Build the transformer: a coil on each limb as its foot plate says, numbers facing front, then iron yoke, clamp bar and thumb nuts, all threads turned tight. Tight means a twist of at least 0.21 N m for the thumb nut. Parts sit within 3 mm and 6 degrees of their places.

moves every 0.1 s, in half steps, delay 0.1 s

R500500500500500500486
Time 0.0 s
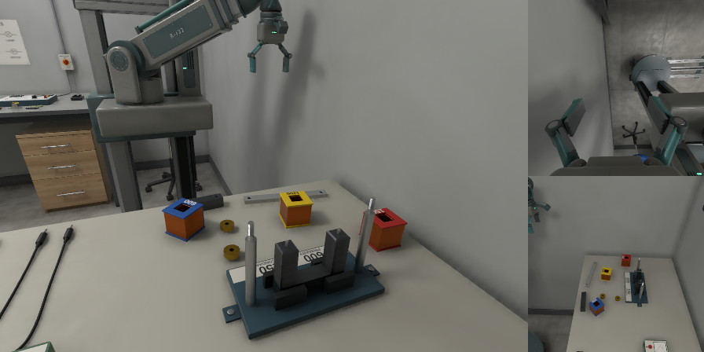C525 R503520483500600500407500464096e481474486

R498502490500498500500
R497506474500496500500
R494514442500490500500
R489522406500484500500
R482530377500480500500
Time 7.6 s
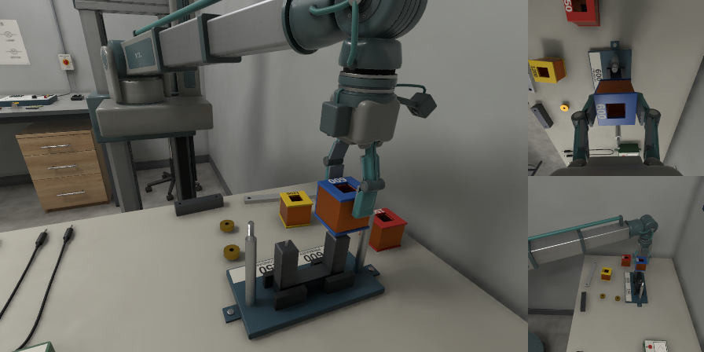C525 R529548339500600500536500407057e513494358

hold
hold
hold
R500508500
R500518500
R500526500
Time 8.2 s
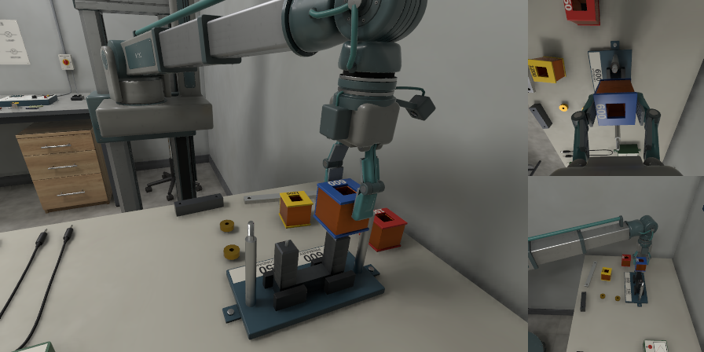C525 R529549339500600500537500407057e513495358

R498526500
R498526500
R498524500
R500516500
hold
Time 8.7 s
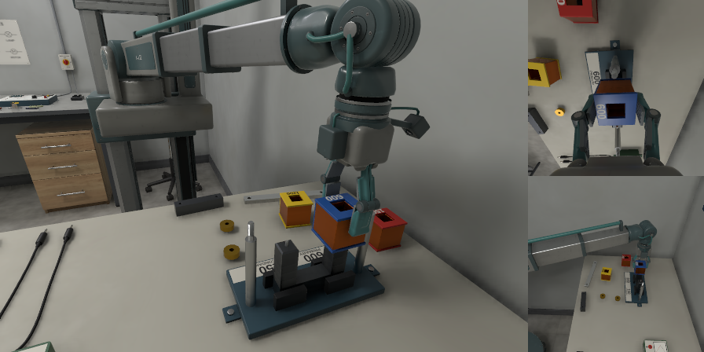C525 R528555339500600500537500407057e512500358

hold
hold
R500514502
R500530502
R500548500
R500556500
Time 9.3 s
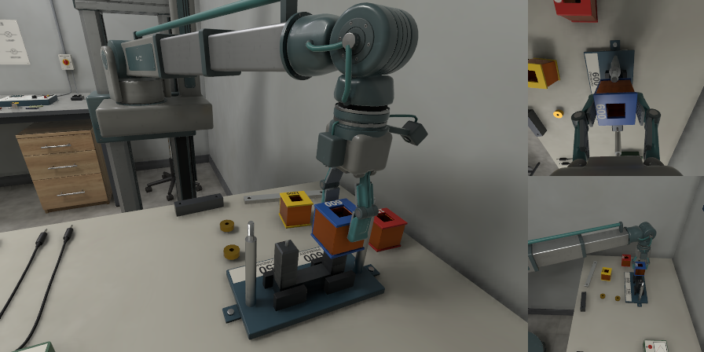C525 R528558339500600500537500407057e512503358

R500550500
R500538500
R500524500
R500512500
R500504500
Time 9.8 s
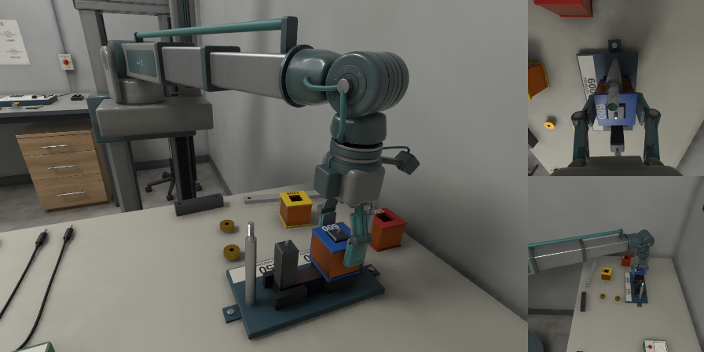C525 R529569339500600500537500407057e513512358

hold
hold
R500502500500500500517
hold
hold
hold
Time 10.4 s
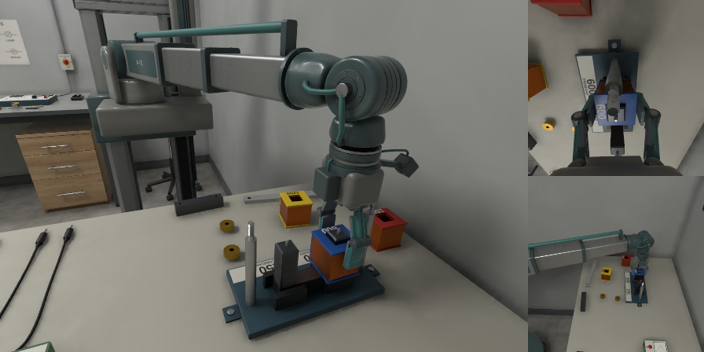C525 R529569339500600500537500407057e512513358

hold
hold
R500492500
R500476502
R502446502
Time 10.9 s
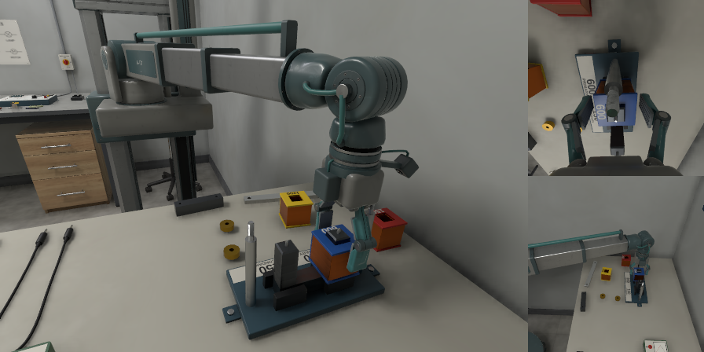C525 R529569339500600500537500407074e513513358

R506412506500502500500
R516388514
R529376527
R551396548500502500508
R574438568500504500500
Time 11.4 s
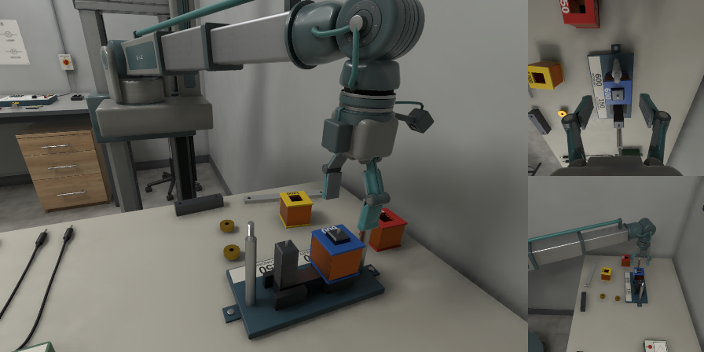C525 R531551341500600500536500407074e515496360

R590492583
R595538587500504500500
R590568583500504500500
R582586574
R566586560502504500500
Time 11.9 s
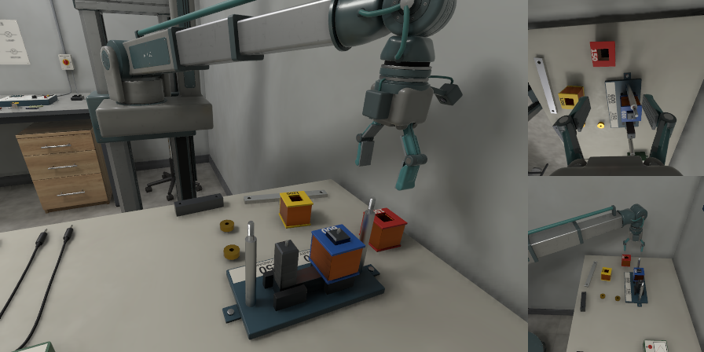C525 R549549358500600499533500406082e531494374

R545580541
R525562523
R510546510500500498500
R504528504
R502518502
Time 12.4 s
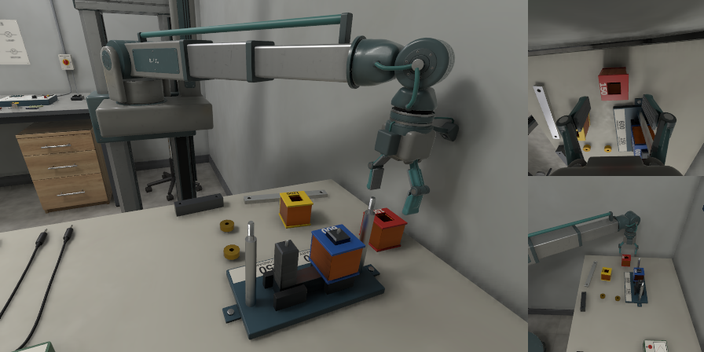C525 R559564366499600500532500405082e539508382

R500510502
hold
R500502500
hold
hold
R500508502
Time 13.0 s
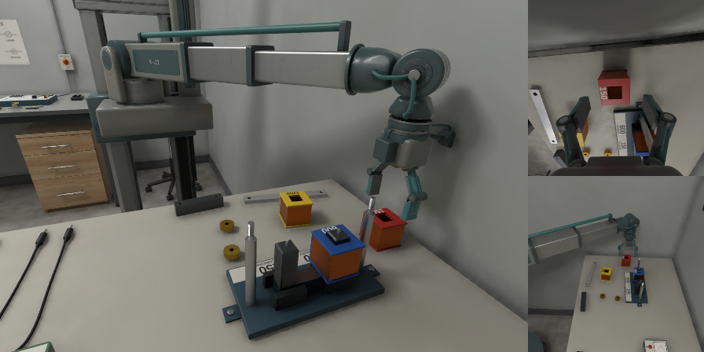C525 R559567367500600500532500405082e539511382

R500520504
R500540504
R500554504
R500554502500498500500
R500542502
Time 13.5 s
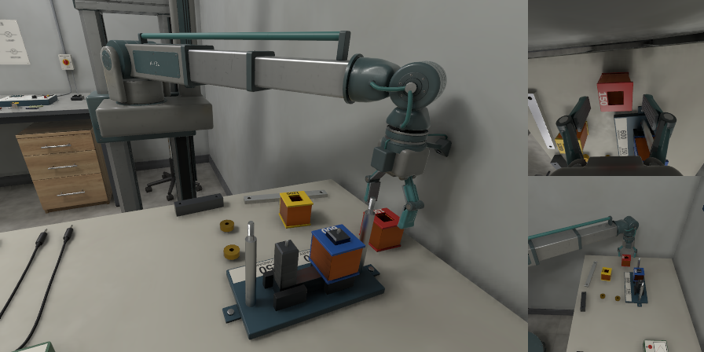C525 R559573367500600500532500405082e539516383

R500522500
hold
hold
R500500500500500500460
R500500500500500500460
R500500500500500500460
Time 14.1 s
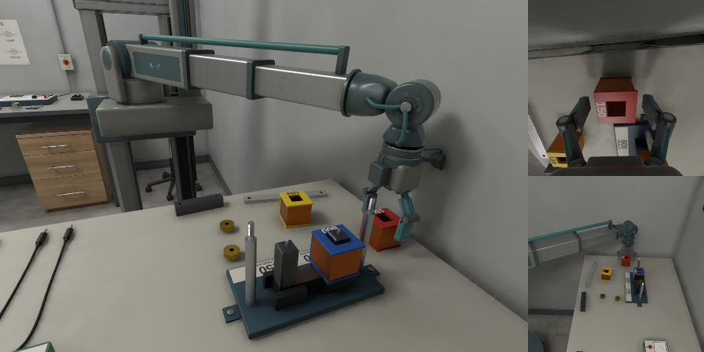C525 R559578367500600500533500405082e539520383

hold
R500500500500500500460
R500500500500500500460
R500500502500500500490
R500500500500500500490
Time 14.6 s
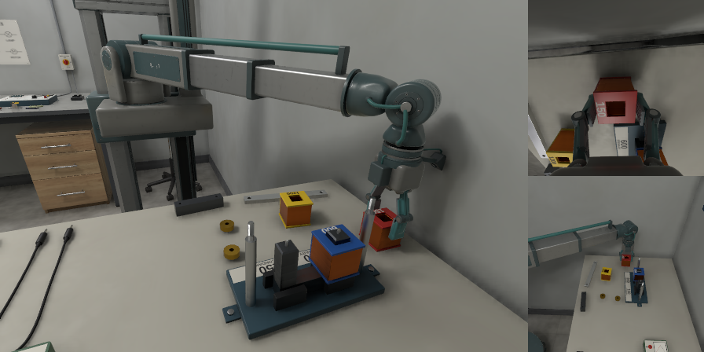C525 R559578367500600500533500405057e539520383

R500500500500500500490
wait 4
R500484500
R500462500
R500422500
R498388500
R496362498
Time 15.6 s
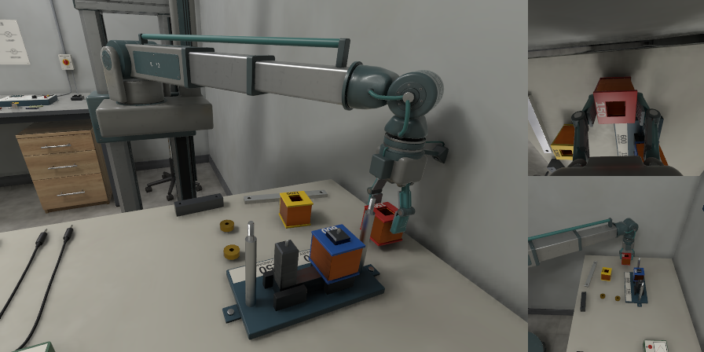C525 R559573367500600500533500405057e539516383

R488354494
R473358481
R451370465
R426398446500498500500
R402428429
